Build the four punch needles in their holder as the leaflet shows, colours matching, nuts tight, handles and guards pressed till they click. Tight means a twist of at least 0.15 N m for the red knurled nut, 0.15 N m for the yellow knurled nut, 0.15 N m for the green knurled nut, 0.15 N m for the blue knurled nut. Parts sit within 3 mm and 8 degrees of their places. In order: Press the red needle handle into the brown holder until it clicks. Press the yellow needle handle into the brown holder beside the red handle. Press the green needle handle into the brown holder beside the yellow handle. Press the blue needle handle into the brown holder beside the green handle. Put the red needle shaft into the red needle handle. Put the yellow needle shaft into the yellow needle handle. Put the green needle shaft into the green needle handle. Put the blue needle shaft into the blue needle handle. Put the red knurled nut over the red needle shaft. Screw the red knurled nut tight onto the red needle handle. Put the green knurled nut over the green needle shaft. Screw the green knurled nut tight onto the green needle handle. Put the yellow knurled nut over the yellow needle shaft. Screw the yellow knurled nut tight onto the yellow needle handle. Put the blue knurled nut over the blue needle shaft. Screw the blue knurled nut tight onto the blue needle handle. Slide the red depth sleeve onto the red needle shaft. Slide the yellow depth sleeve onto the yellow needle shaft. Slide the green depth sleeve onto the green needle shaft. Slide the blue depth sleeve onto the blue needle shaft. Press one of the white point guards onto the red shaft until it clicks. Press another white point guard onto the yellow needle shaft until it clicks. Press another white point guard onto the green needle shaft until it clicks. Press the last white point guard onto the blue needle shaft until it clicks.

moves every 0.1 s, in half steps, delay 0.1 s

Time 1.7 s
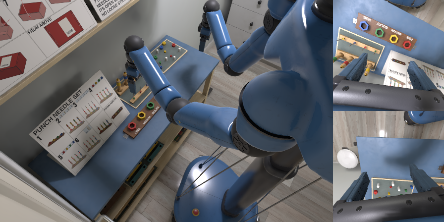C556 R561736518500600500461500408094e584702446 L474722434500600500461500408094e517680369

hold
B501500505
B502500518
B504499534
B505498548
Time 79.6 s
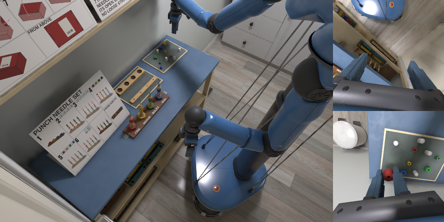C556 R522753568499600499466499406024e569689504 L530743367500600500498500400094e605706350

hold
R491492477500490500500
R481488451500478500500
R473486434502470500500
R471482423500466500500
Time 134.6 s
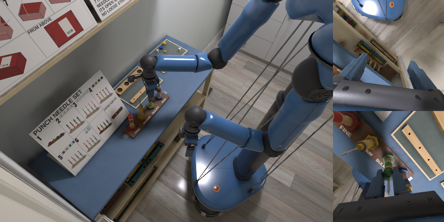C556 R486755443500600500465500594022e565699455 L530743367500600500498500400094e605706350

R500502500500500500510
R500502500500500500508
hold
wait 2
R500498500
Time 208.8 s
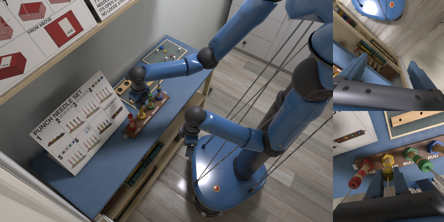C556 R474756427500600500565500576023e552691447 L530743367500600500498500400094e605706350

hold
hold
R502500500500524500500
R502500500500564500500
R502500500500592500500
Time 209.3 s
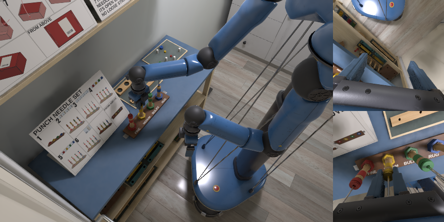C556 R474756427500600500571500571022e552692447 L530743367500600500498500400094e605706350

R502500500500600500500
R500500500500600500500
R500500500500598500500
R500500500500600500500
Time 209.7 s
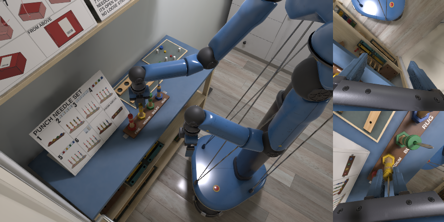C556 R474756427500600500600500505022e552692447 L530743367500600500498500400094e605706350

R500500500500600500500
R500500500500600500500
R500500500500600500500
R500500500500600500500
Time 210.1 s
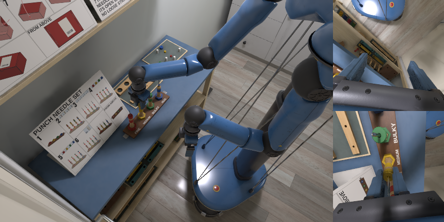C556 R475756427500600500575500434022e552691447 L530743367500600500498500400094e605706350

R500500500500600500500
R500500502500600500500
R500500502500600500500
R500500500500600500500
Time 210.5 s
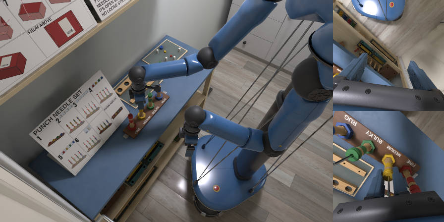C556 R475756427500600500507500400022e552691447 L530743367500600500498500400094e605706350

R500500500500600500500
R500500502500600500500
R500500502500600500500
R500500502500600500500
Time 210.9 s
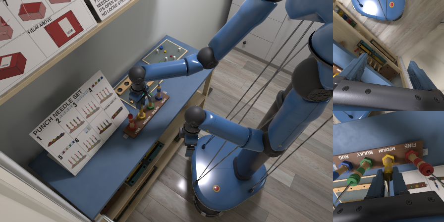C556 R475756427500600500436500423022e552692447 L530743367500600500498500400094e605706350

R500500502500602500500
R500500502500578500500
R500500502500538500500
hold
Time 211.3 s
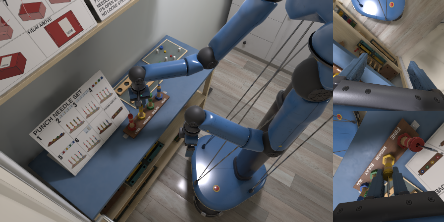C556 R474756427500600500402500482022e552692447 L530743367500600500498500400094e605706350

hold
R502500500500504500519
hold
hold
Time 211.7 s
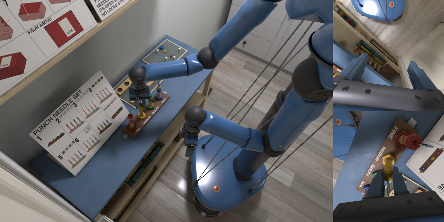C556 R475756427500600500401500486022e552692447 L530743367500600500498500400094e605706350

hold
hold
R500498500
hold
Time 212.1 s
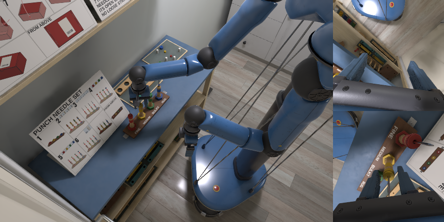C556 R475756427500600500401500487041e552692447 L530743367500600500498500400094e605706350

hold
hold
R497472506500494500500
R496442514500488500500
R495426532500486500500
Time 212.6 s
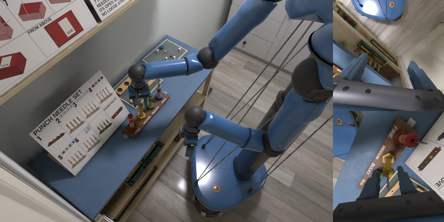C556 R474752428500600499401500484041e552692447 L530743367500600500498500400094e605706350

R499424552502484500497
R502438573500482500500
R503456589500482498500
R504474600500482498500
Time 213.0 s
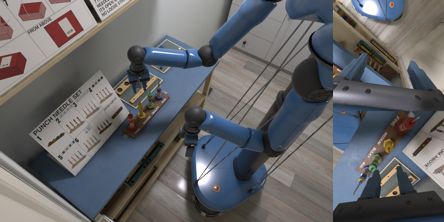C556 R474737441499600499404499472039e552692452 L530743367500600500498500400094e605706350

R506490602500482498500
R508502602502482500500
R510506602502482500500
R512510601500480500500
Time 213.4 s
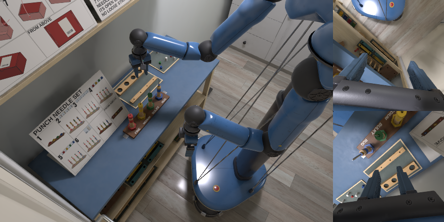C556 R476735464500600500409500459038e554694460 L530743367500600500498500400094e605706350

R512512601500482500500
R512514601502482500500
R514514601502482500500
R516512601502482500500
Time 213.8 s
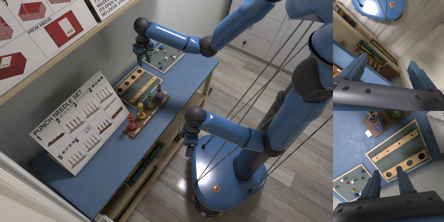C556 R479738486500600500416500446038e555694469 L530743367500600500498500400094e605706350

R518512600502482500500
R522512598500482500500
R526512599500482500500
R531512597502482500500
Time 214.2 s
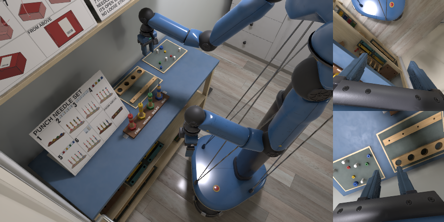C556 R483741509500600499425499434038e556693477 L530743367500600500498500400094e605706350

R535510596502482500500
R535508594500482500500
R535506594500482500500
R535504596502482498500
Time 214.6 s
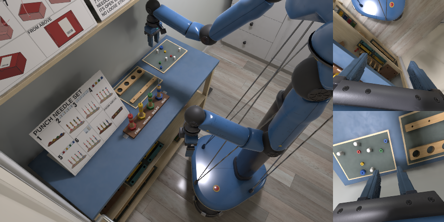C556 R491743530500600499435499424038e558692486 L530743367500600500498500400094e605706350

R533502598502482500500
R531502597500482500500
R529500595502482500500
R523498578502486500500
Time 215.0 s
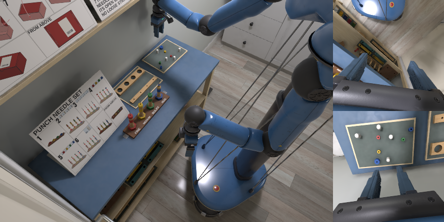C556 R498744552500600499446499416038e558687497 L530743367500600500498500400094e605706350

R516498557500490500500
R508498531
R503498508502498500500
hold
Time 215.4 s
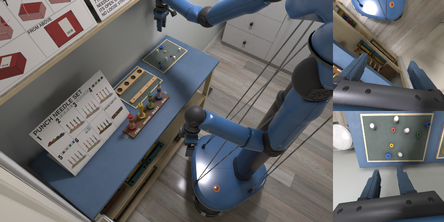C556 R501744563500600499452499412038e557681505 L530743367500600500498500400094e605706350

hold
hold
hold
R500504500 L500504500
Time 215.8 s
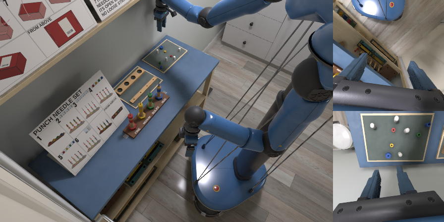C556 R501744562500600500452500412038e557682505 L530743367500600500498500400094e605706350

R500514500e500514500 L500514500e500514500
R500528500e500530500 L502528500e500530500
R500540500e500538500 L500540500e500540500
R500548500e500538502 L500548500e502540500
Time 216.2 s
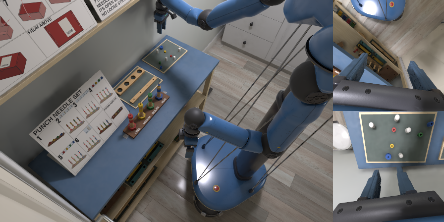C556 R501749562500600500452500412038e557685505 L530748367500600500498500400094e605709350

R500548500e500538500 L500548500e502540500
R500542500e500538500 L500542500e502540500
R502538500e500538500 L500538500e500540500
R502536498e500540500 L500536500e500540500
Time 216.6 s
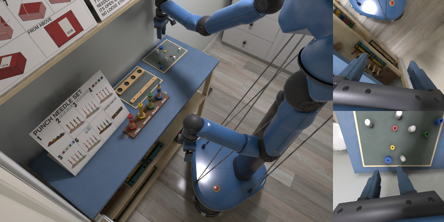C556 R501759563500600500452500412038e557694505 L530758367500600500498500400094e605718350

R500534498e500540500 L500536500e500540500
R500536500e498538500 L500536500e500540500
R500538500e498538502 L500538500e500540500
R500538500e500538500 L500538500e500540500
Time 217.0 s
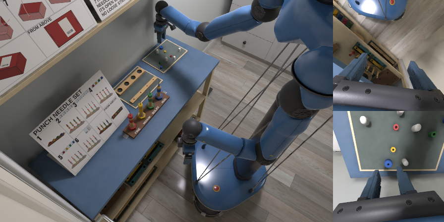C556 R501768562500600500452500412038e557703505 L530766367500600500498500400094e605727350

R500532500e500538500 L502532500e500540500
R500520500e500534500 L502520498e498534502
hold
L500500500
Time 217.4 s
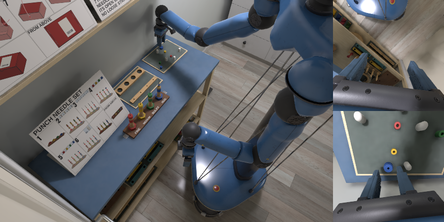C556 R501774562500600500452500412038e557711505 L530772367500600500498500400094e605735350

hold
hold
L500500500
R500508500
R502528498
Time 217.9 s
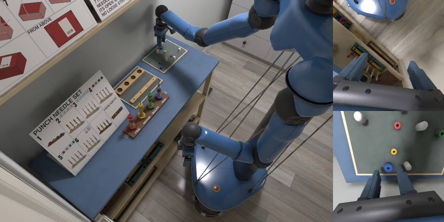C556 R501773562500600500452500412038e557711505 L530772367500600500498500400094e605736350

R502540498
R502540500
R500530502
R500514500
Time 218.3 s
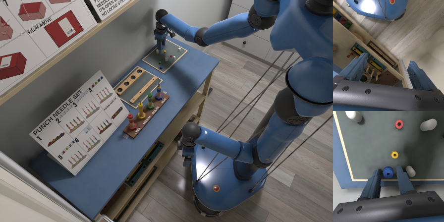C556 R502781562500600500452500412038e556711505 L530772367500600500498500400094e605736350

hold
hold
R502500500500500500462
hold
R500500500
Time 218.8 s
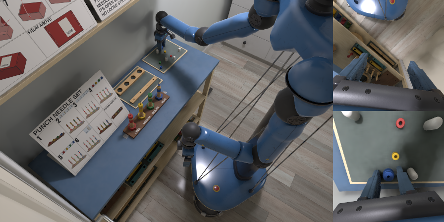C556 R502783562500600500452500412038e556710505 L530772367500600500498500400094e605736350

hold
hold
hold
hold
hold
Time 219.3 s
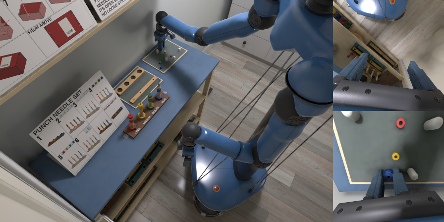C556 R502783562500600500452500412024e556710505 L530772367500600500498500400094e605736350

R500496500 L500498500
R500488500e498488502 L500488500e500490500
R500474500e498472502 L500474500e500474500
R500460500e500462500 L500462500e500462500
R502450498e500460498 L500452498e498460500
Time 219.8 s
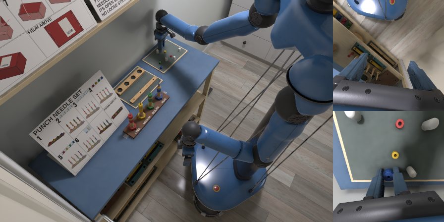C556 R502780562500600500452500412024e556708505 L530769367500600500498500400094e605733350

R502448498e500460498 L500448498e498458500
R500454500e500458500 L500452500e498458500
R500460500e498458502 L500458500e500460500
R500462500e498458502 L500462500e502460500
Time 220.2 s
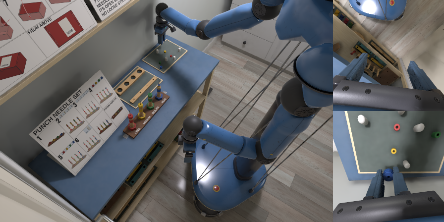C556 R502769562500600500452500412024e556698505 L530758367500600500498500400094e604724350

R500460500e500458500 L502462500e502460500
R500458500e500460500 L502460500e500460500
R502460498e500460500 L500460500e500460500
R502462498e498458500 L500460500e500458500
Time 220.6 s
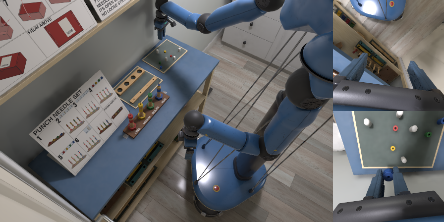C556 R502760562500600500452500412024e556689505 L530749367500600500498500400094e604714350

R500468500e498454502 L500470500e504458499
R500482500e497468504 L500484500e504472499
Re498490502
hold
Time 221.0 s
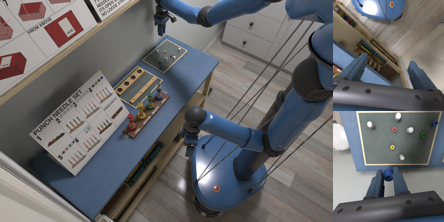C556 R502753562500600500452500412024e556681505 L530743367500600500498500400094e605706350

hold
hold
R500498500
R497496490500496500500
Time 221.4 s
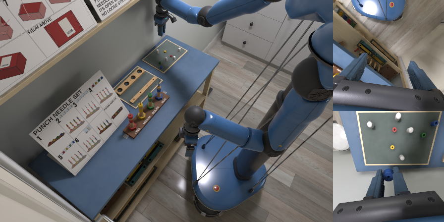C556 R502753562500600500452500412024e556681505 L530743367500600500498500400094e605706350

R490494468500486500500
R485492447500476500500
R481488433500470500500
R478484424500466500500
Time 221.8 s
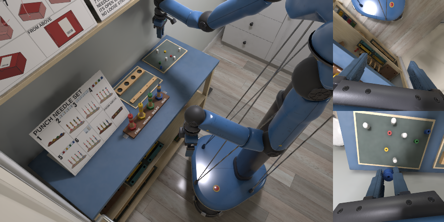C556 R499752554500600500464500407024e557684501 L530743367500600500498500400094e605706350

R479482422500464500500
R478482424498466498500
R478480424498466498500
R480478426498464500500
